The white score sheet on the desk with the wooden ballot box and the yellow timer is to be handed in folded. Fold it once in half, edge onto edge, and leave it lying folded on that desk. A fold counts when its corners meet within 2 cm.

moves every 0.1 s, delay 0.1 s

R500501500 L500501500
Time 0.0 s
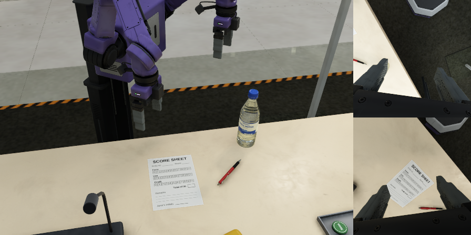C539 R479661450500600500542500591094e449577522 L540641519500600500542500591094e526605600

R502504498500499500500e505501499
R506508493500496500500e513504496
R513518486500491500500e526509489
R521528477500486500500e531514477
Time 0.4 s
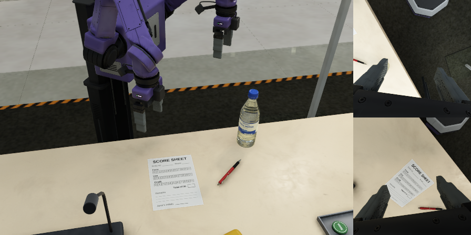C539 R480662448500600500540500592094e451578522 L539641519500600500542500591094e526605600

R526539471500482500500e529518465
R528545468500480500500
R527550468500479500500
R525552471499479499500 L499501501
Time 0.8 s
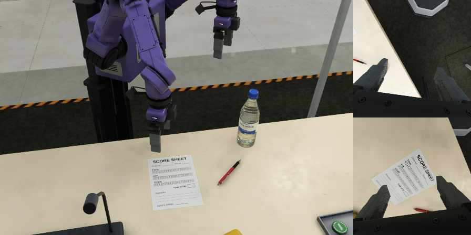C539 R489675439499600501520499598094e461584511 L540641519500600500542500591094e526605600

R522554476499479499500
R518556481499479499500
R512549487499482500500
R506538492499487500500
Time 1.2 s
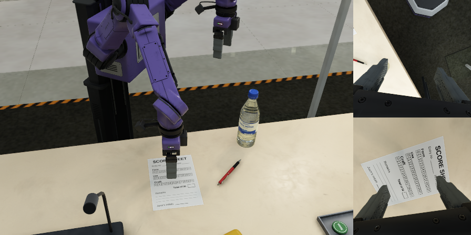C539 R496694430500600501495499600094e466593496 L540641519500600500542500591094e526605600

R503523497499492499500
R501512500
hold
R500502500500500500500
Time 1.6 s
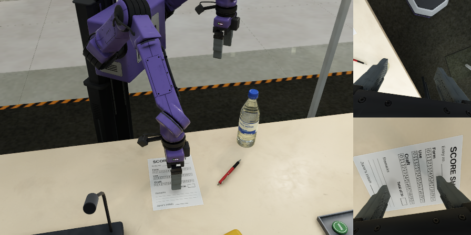C539 R497701429500600500485500599094e468598490 L540641519500600500542500591094e526605600

hold
hold
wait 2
R499505500
R500510500
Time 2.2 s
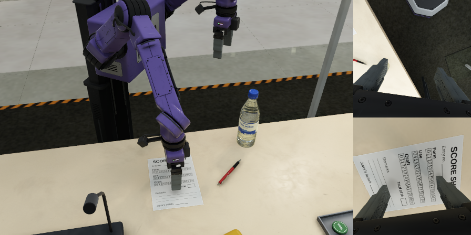C539 R497702429500600500485500599094e468598490 L540641519500600500542500591094e526605600

R500514500
R500513500
R500510500
R500507500500500500497
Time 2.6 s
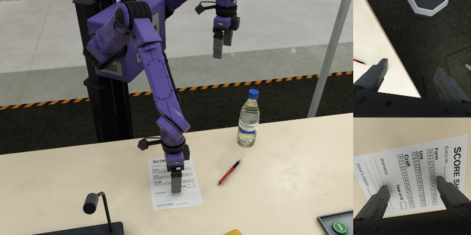C539 R497705429500600500485500599094e469600489 L540641519500600500542500591094e526605600

R500504500
R500503500500500500490
R500504500
R500504500500500500490
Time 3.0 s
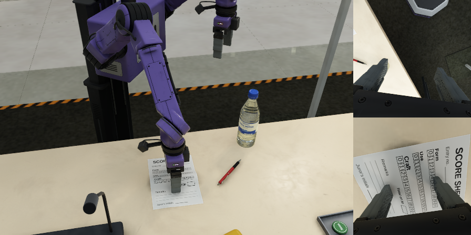C539 R497706429500600500485500599083e469600488 L539641519500600500542500591094e526605600

hold
R500503500500500500492
hold
R500502500500500500494
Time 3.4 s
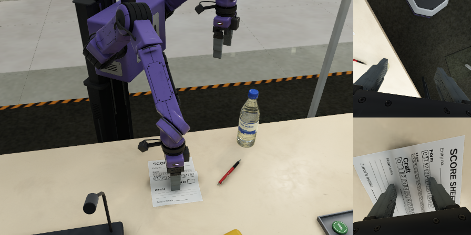C539 R497706429500600500485500599065e469600488 L539641520500600500542500591094e526605600

hold
R500501500500500500494
R500499500
R500498500500500500495
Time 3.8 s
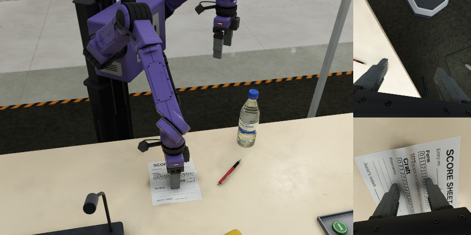C539 R497706429500600500485500599053e469600488 L540641519500600500542500591094e526605600

R500497500
R500497500500500500494
R500496501
R500496500500500500494
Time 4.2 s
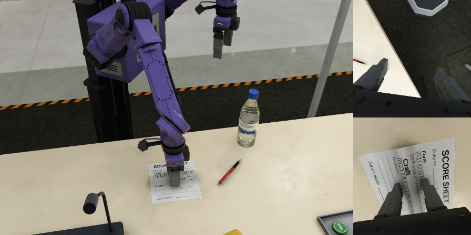C539 R497705429500600500485500599042e469600489 L540641519500600500542500591094e526605600

R500496500
R500496500500500500491
R500495500
R500494500500500500490
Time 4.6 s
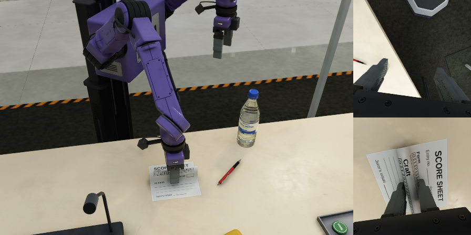C539 R497704429500600500485500599027e468599489 L540641519500600500542500591094e526605600

R500493500500500500490
R500492500500500500491
R500492501500500500492
R500492501500500500495
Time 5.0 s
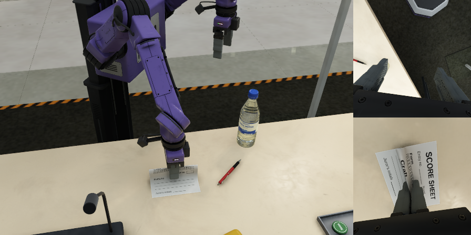C539 R497701429500600500485500599006e467598490 L540641519500600500542500591094e526605600

R500493500
R500493500
R500492500
R500489500
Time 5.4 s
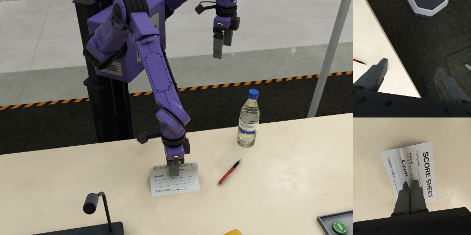C539 R497698429500600500485500599006e467596491 L540641519500600500542500591094e526605600

R500486500
R500484500
R500484501
R500485500
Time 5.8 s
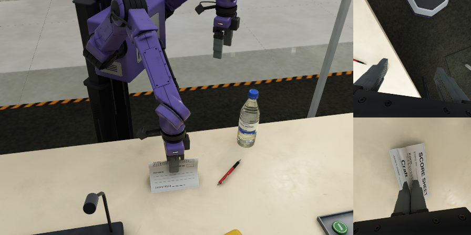C539 R497693429500600500485500599006e465594492 L540641519500600500542500591094e526605600

R500488500
R500491500
hold
R500498500
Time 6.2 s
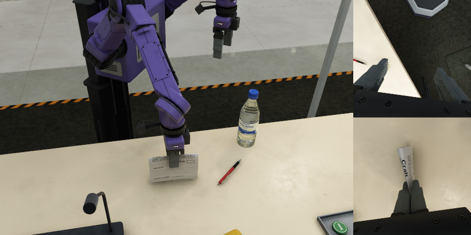C539 R497688429500600500485500599006e464593494 L540641519500600500542500591094e526605600

R500500500
hold
hold
hold
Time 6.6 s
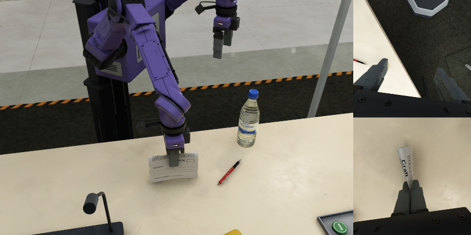C539 R497688429500600500485500599006e464593494 L540641519500600500542500591094e526605600

hold
hold
R500502501
hold
